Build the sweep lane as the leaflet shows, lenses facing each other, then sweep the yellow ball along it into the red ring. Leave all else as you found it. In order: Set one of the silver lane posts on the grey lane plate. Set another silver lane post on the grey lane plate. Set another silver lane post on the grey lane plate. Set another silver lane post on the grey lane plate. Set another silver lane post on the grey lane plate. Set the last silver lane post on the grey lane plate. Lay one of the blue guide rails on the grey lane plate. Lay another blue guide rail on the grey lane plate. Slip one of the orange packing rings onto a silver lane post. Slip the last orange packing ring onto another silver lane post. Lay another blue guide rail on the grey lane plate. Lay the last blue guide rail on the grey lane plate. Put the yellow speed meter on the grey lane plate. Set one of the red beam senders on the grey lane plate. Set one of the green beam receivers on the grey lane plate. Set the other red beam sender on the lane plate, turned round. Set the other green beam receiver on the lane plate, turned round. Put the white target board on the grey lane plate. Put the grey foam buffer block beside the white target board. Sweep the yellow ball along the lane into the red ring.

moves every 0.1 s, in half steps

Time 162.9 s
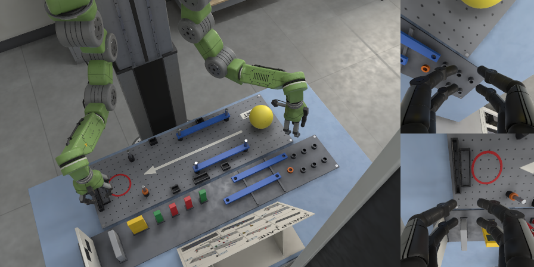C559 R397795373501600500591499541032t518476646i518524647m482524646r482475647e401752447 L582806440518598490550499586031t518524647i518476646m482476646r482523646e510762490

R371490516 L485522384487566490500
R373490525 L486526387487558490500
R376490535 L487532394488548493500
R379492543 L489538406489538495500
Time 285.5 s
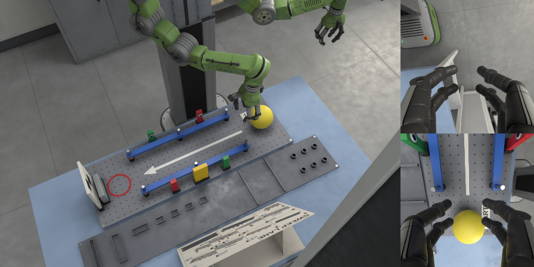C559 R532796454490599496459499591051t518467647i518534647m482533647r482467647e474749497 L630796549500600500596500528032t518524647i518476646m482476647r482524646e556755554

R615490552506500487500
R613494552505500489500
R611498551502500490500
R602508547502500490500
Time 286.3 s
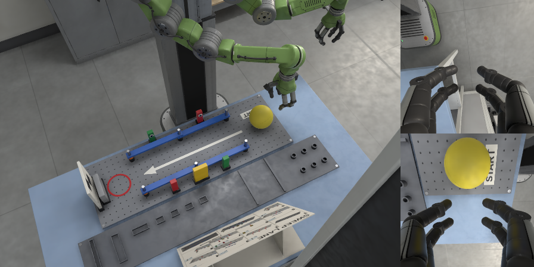C559 R570801471498600500459499591051t518467647i518534647m482533647r482467647e498744496 L630796549500600500596500528032t518524647i518476646m482476647r482524646e556755554

hold
hold
hold
hold
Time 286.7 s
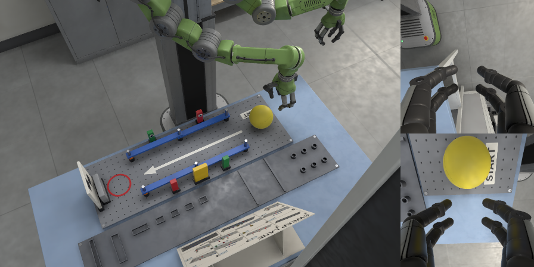C559 R570801471499600501459499591051t518467647i518534647m482533647r482467647e497745496 L630796549500600500596500528032t518524647i518476646m482476647r482524646e556755554

hold
hold
R496498500
hold
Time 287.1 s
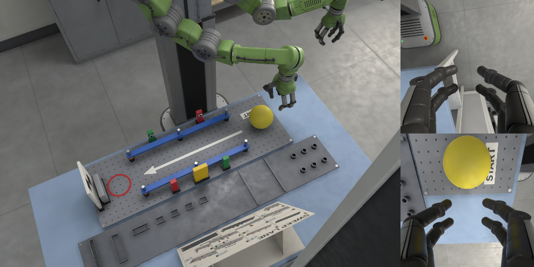C559 R570801471499600501459499591051t518467647i518534647m482533647r482467647e497745496 L630796549500600500596500528032t518524647i518476646m482476647r482524646e556755554

hold
hold
R492502503498498499500
R488506503
R490518502
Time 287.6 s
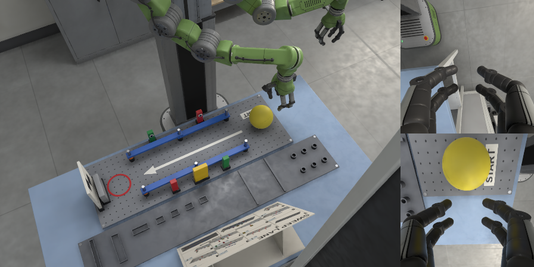C559 R568802471500600500458500591051t518467647i518534647m482533647r482467647e496746497 L630796549500600500596500528032t518524647i518476646m482476647r482524646e556755554

R495532502
R497548501
R498554499
R497550501501500498500
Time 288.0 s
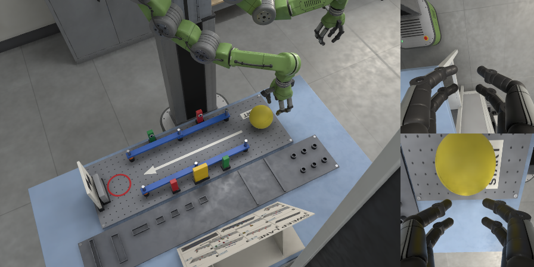C559 R568810471499600500458500591051t518467647i518534647m482533647r482467647e496748497 L630796549500600500596500528032t518524647i518476646m482476647r482524646e556755554

R497542501
R497522501
R497506501
hold
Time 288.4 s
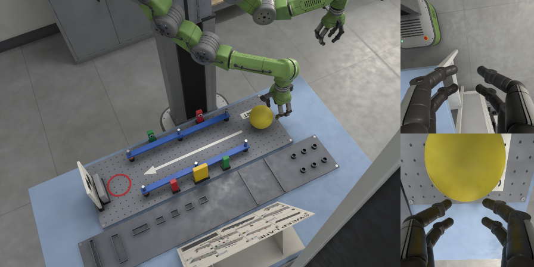C559 R568817471500600500458500591051t518467647i518534647m482533647r482467647e495749497 L630796549500600500596500528032t518524647i518476646m482476647r482524646e556755554

hold
R490498498
R481498494
R477498492
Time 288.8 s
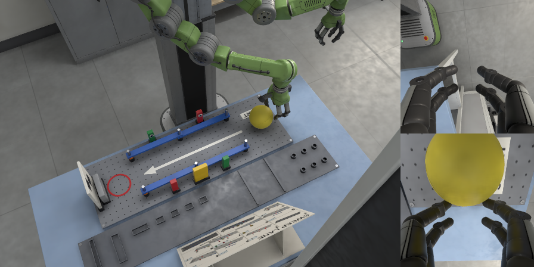C559 R566817470500600500458500591051t518467647i518534647m482533647r482467647e494750497 L630796549500600500596500528032t518524647i518476646m482476647r482524646e556755554

R475498491
R468500488
R461500485
R452500481
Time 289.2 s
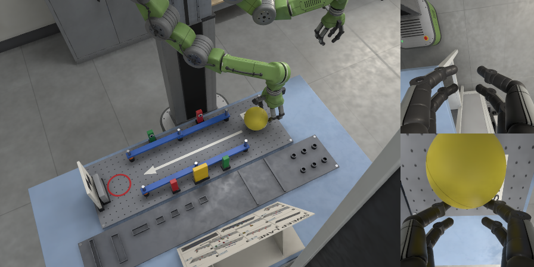C559 R559817467500600500458500591051t518467647i518534647m482533647r482467647e489753497 L630796549500600500596500528032t518524647i518476646m482476647r482524646e556755554

R444498478
R435500474
R430500470
R427500468
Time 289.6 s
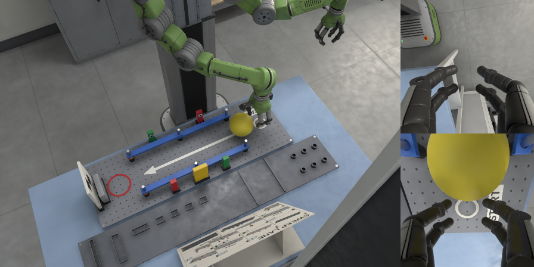C559 R546817461501600500458500591051t518467647i518534647m482533647r482467647e478757497 L630796549500600500596500528032t518524647i518476646m482476647r482524646e556755554

R424498469
R424500469
R427500468
R427500468
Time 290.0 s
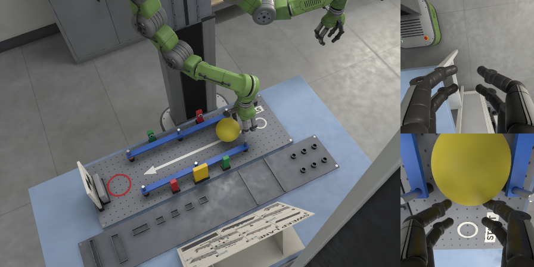C559 R530817454501600500458500591051t518467647i518534647m482533647r482467647e468760499 L630796549500600500596500528032t518524647i518476646m482476647r482524646e556755554

R424500469
R424500469
R424500469
R425498467
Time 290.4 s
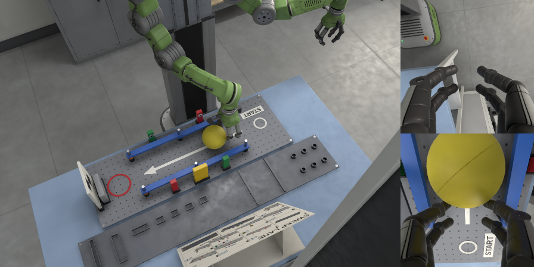C559 R514817447501600501458500591051t518467647i518534647m482533647r482467647e460761501 L630796549500600500596500528032t518524647i518476646m482476647r482524646e557755554

R425500467
R425500467
R426500470
R426500470
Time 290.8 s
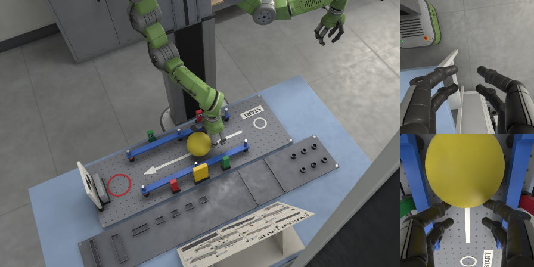C559 R498818439501600501458500591051t518467647i518534647m482533647r482467647e455762502 L630796549500600500596500528032t518524647i518476646m482476647r482524646e557755554

R425498467
R424498469e486492503
R426500470e487490499 Le500498500
R424500469
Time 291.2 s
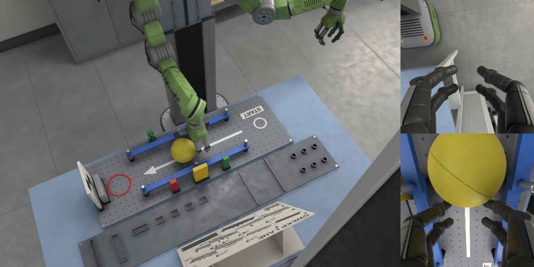C559 R485817433501600501458500591051t518467647i518534647m482533647r482467647e451760502 L630796549500600500596500528032t518524647i518476646m482476647r482524646e556755554

R424500469
R425500467
R427500468
R426498470
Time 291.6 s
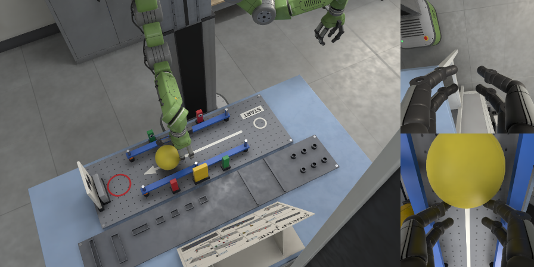C559 R467818425501600501458500591051t518467647i518534647m482533647r482467647e449760500 L630796549500600500596500528032t518524647i518476646m482476647r482524646e557755554

R426498470
R425498467
R427500468
R427500468
